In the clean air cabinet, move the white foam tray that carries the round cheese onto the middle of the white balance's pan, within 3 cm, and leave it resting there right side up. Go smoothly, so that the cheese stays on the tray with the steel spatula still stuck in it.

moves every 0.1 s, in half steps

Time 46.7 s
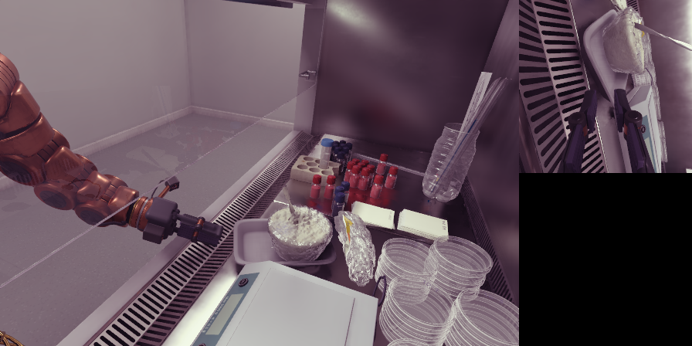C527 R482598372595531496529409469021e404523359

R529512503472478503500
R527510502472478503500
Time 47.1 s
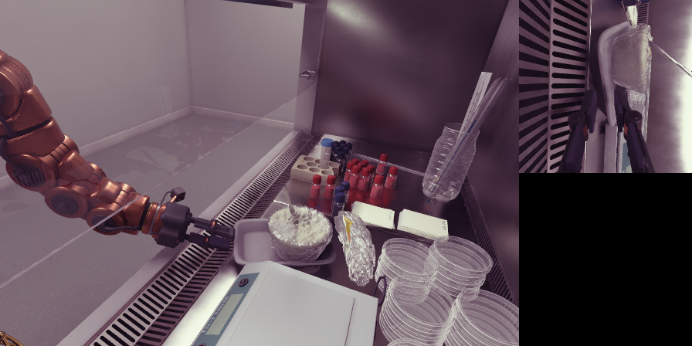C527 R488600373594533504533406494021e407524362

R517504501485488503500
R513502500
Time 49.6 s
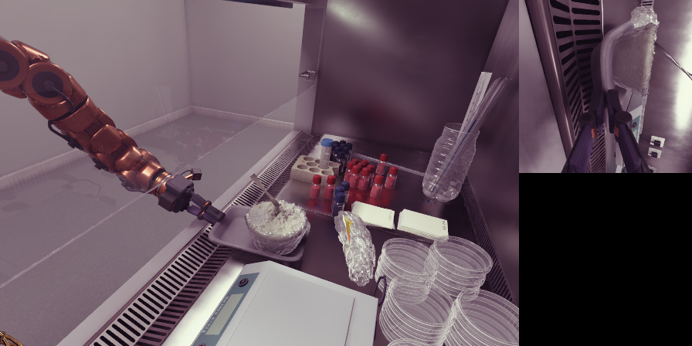C527 R481601391587534464532406487004e399529399

hold
hold
hold
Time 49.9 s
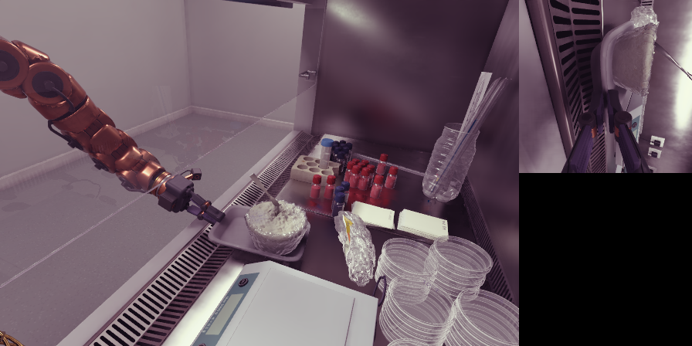C527 R481601391587534464532406487004e399529399

hold
hold
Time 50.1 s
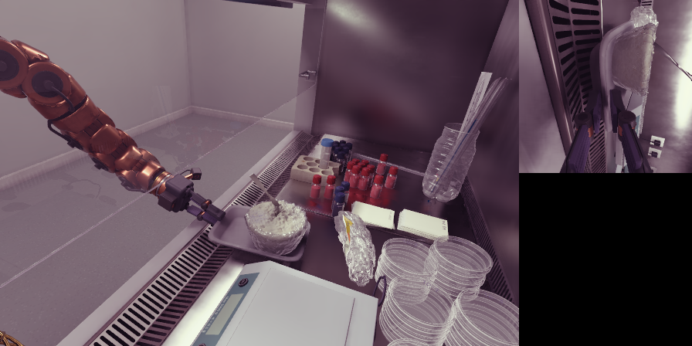C527 R481601391587534464531406487014e399529399

hold
hold
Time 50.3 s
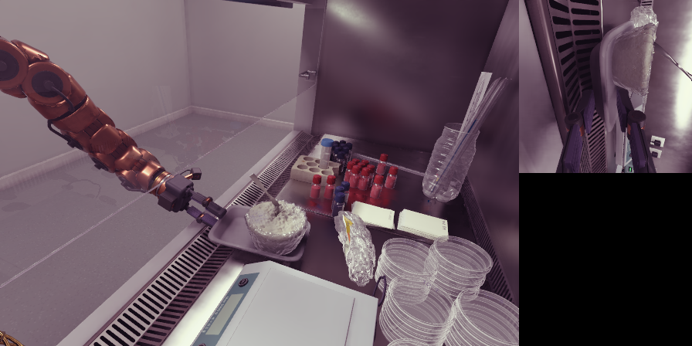C527 R481601391587534464531406487032e399529399

hold
hold
hold
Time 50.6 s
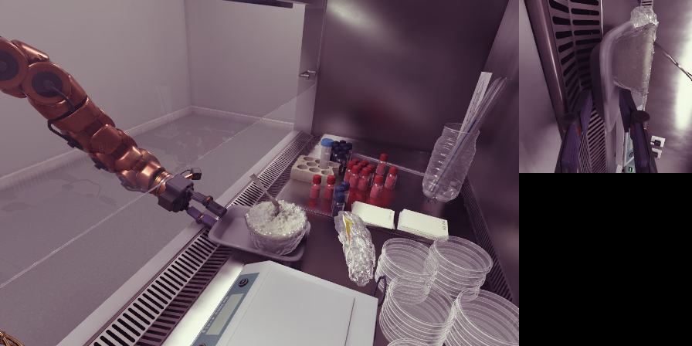C527 R481601391587534464531406487033e399529399

R505504497504496511500
R509508495507492519500
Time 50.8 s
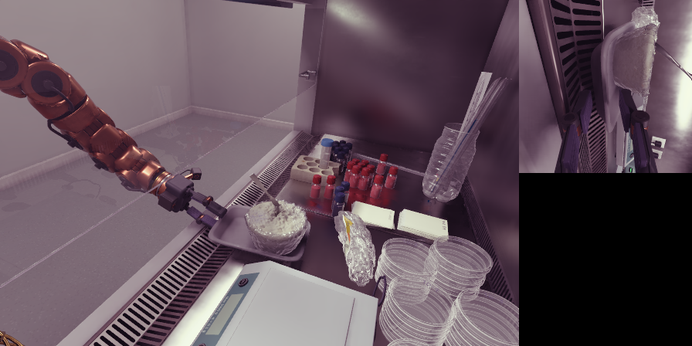C527 R482601391586537465534407487033e399528397

R515510489509490523500
R515514492508490525500
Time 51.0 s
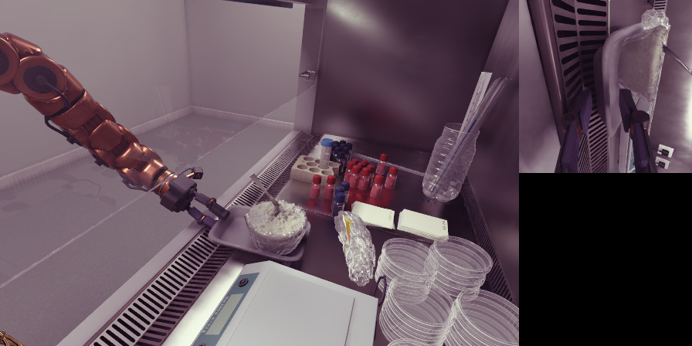C527 R483602390584545469542410485033e401524392

R519510490506492518500
R519508493504496508500
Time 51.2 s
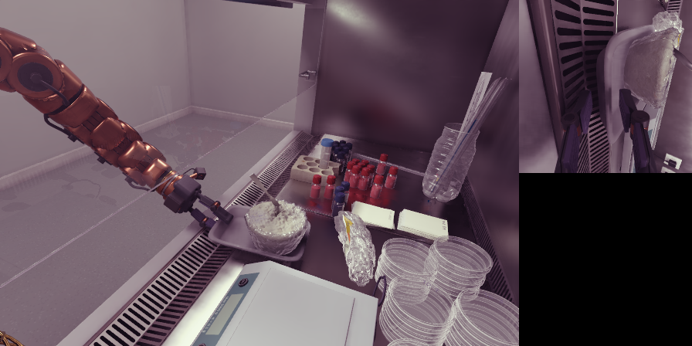C527 R484603390582550472548413484033e404523388

R519506493502500504500
R518506494
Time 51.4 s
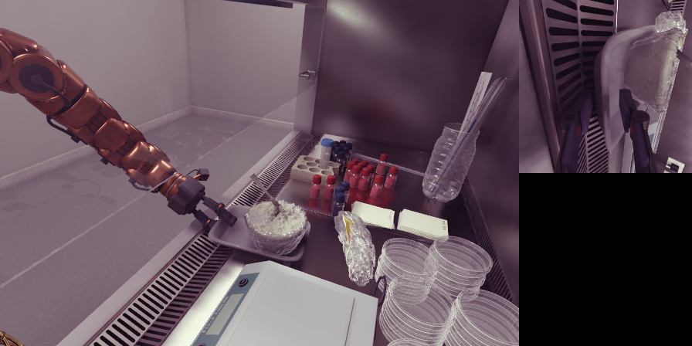C527 R486604389581552473549415484033e406523387

R515506494
R508504496
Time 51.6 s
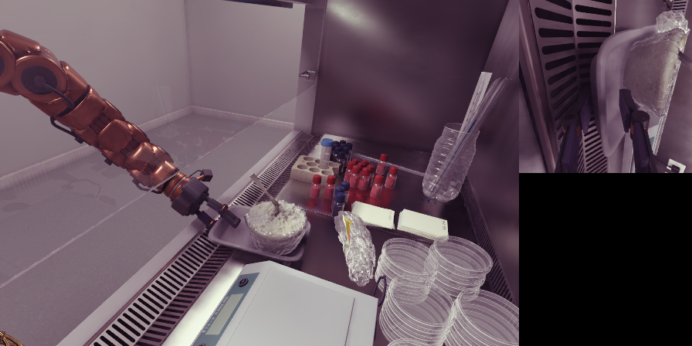C527 R489604388581553473550415483033e407523386

R503500500498498493500
R500496500496498486500
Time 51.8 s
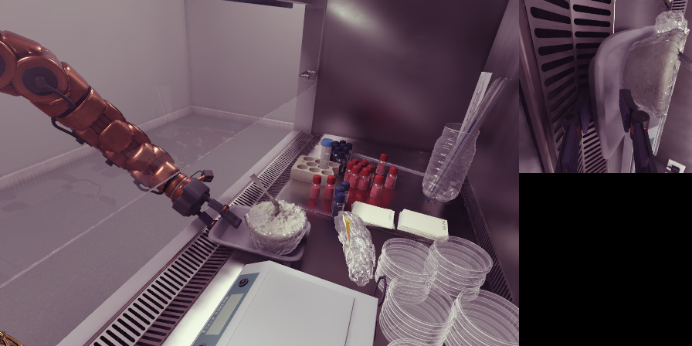C527 R489604388582551473549414484033e407524387

R497492500492500478500
R497488500492502472500e479532547
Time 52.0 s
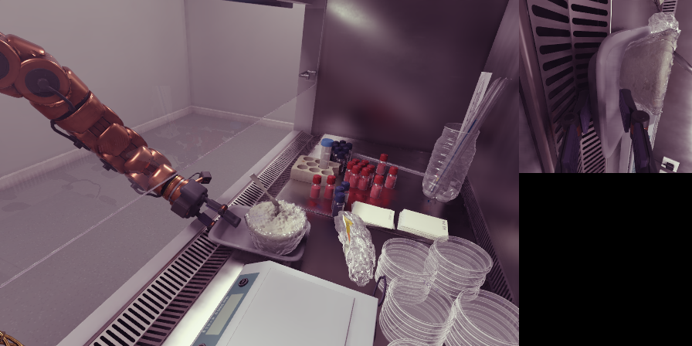C527 R489604388585545472543411487033e405526390

R499486502492500470500
R497486503492500470500
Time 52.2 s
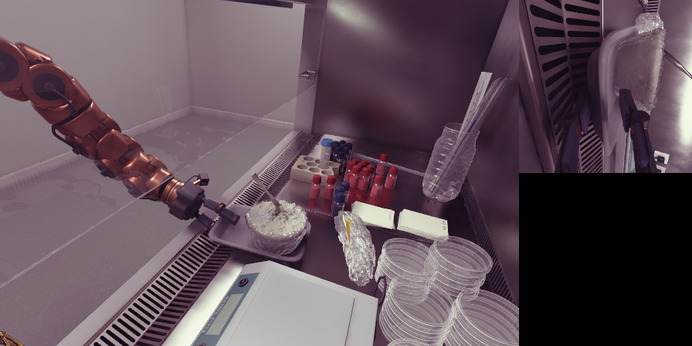C527 R489603388589535471533406489033e403530395

R497486500490500471500
R496490502489500473500
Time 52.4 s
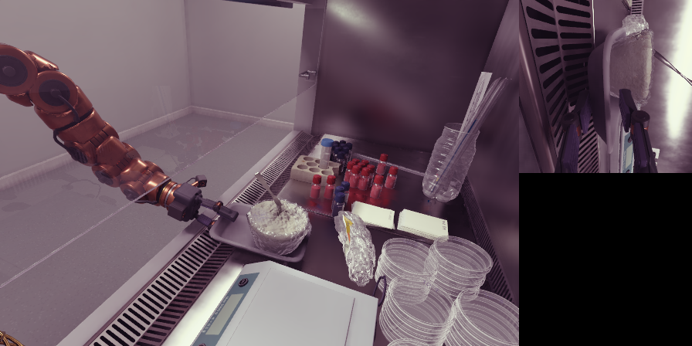C527 R488601388592524470523403492033e402534398

R497492500492502475500
R499494502494502482500
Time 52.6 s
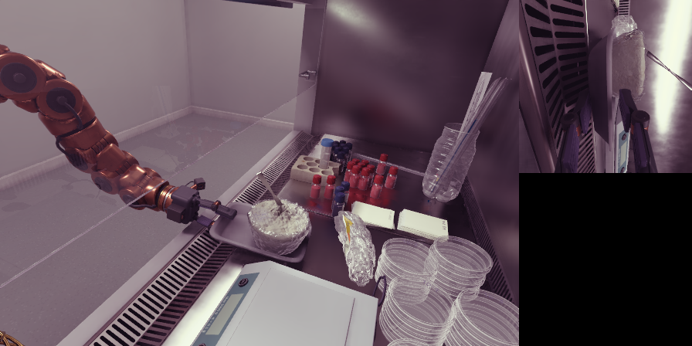C527 R488601388594515469514401496033e402538401

R499494502498500490500
hold
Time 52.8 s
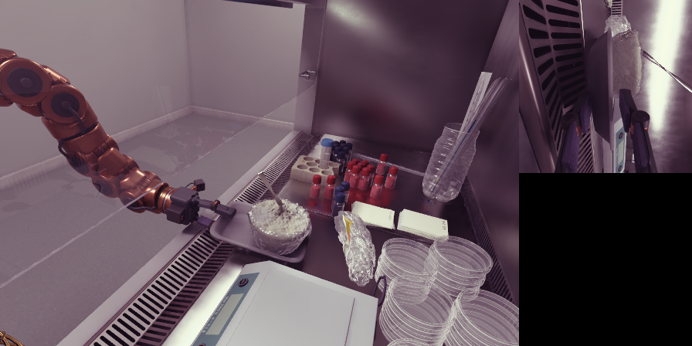C527 R488600388595511469510401497033e402540402

hold
R500498500500500500479
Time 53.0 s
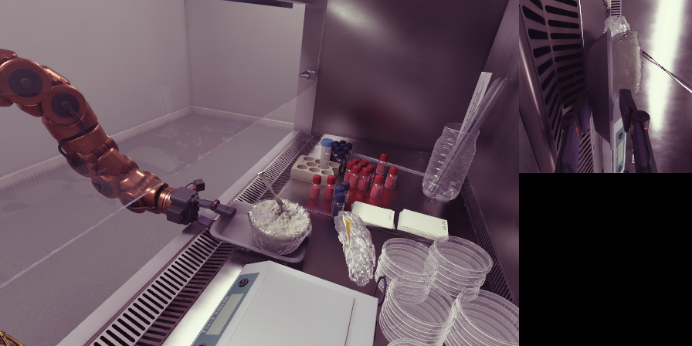C527 R488600388595510469510401497033e402540402

hold
hold
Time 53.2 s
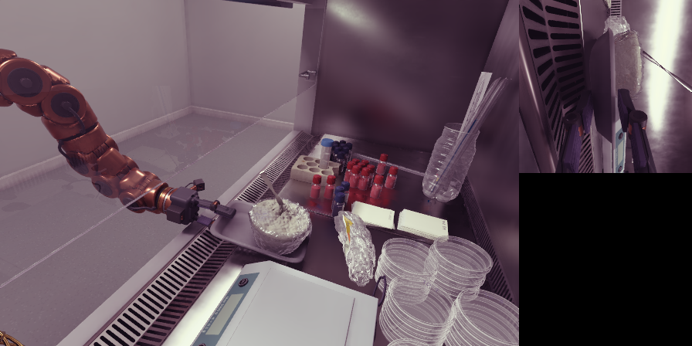C527 R488600388595511469510401497026e402540402

hold
hold
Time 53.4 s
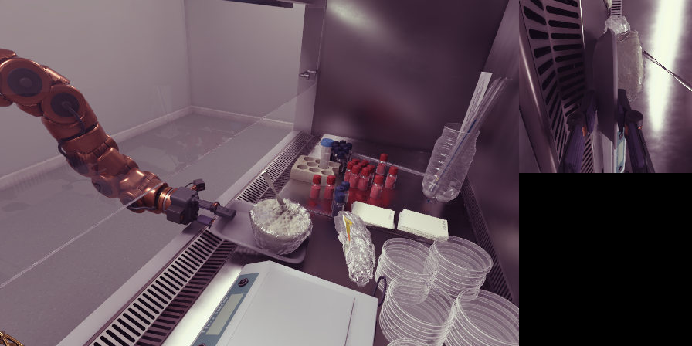C527 R488600388595511469510401497021e402540402

hold
hold
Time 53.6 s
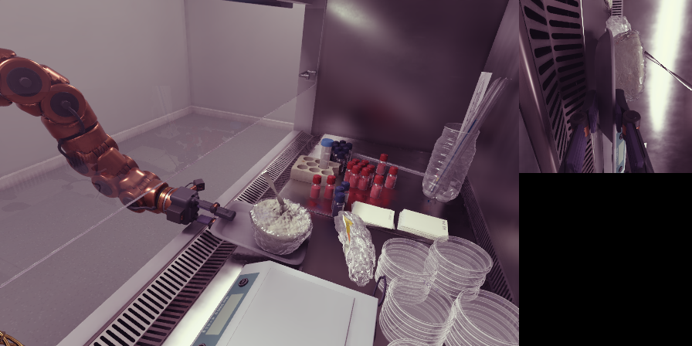C527 R488600388595511469511401496018e402540402

hold
hold
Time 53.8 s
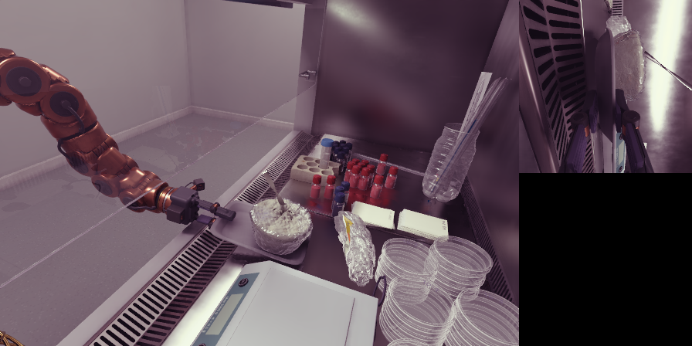C527 R488600388594512470511401496017e402540402

R500498500500500497493
R500498500500500497504
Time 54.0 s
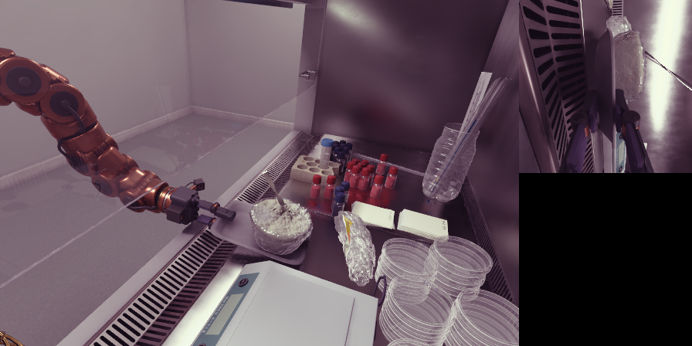C527 R488600388594512470511401496017e402540402

hold
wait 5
R500496500
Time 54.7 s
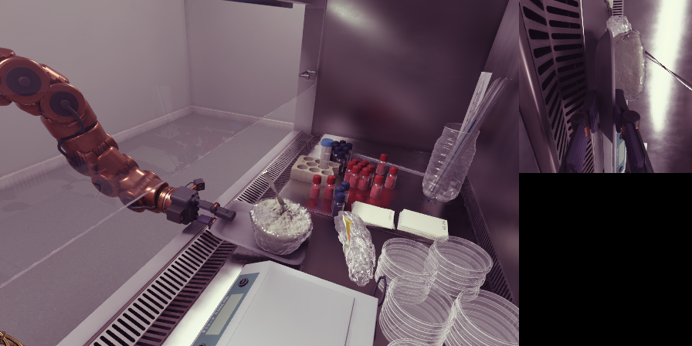C527 R488600388594512469511401496017e402540402

hold
hold
hold
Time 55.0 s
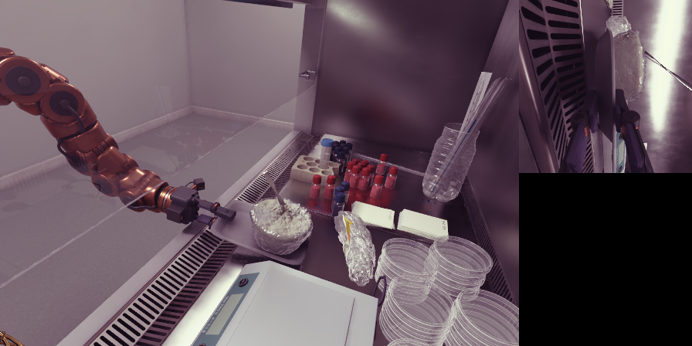C527 R488600388594512469511401496017e402539402

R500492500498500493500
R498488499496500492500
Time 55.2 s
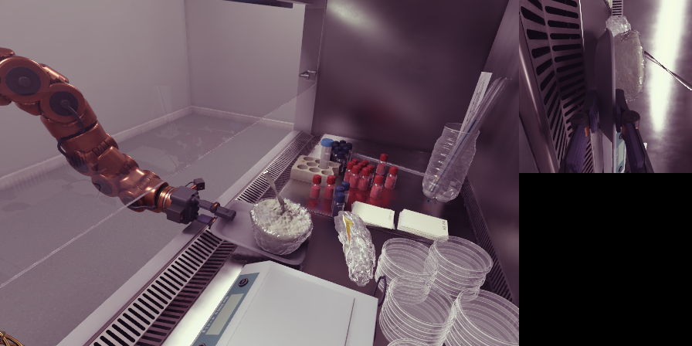C527 R488600388594512469511401496017e402539402

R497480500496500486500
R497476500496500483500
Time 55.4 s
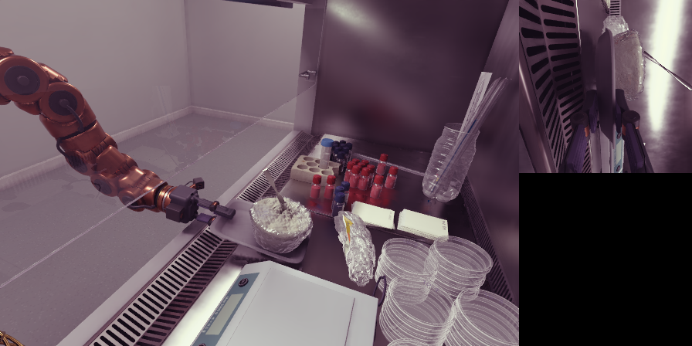C527 R488598388595510469509400497017e401539402

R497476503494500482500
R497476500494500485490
